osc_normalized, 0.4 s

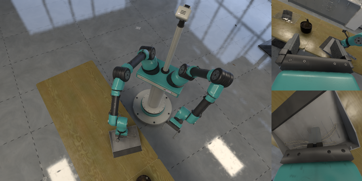R 794 -18 46, 38 17 -91, 41 -91 0, 0. L 631 290 280, 97 -17 -19, -16 -99 5, 94. Camera 1162 210 1583, -47 -20 -86, -49 87 7

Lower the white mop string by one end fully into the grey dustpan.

[0.000, 0.000, 0.000, 0.000, 0.000, 0.000, 0.36, 0.000, 0.000, 0.000, 0.000, 0.000, 0.000, -1.00]
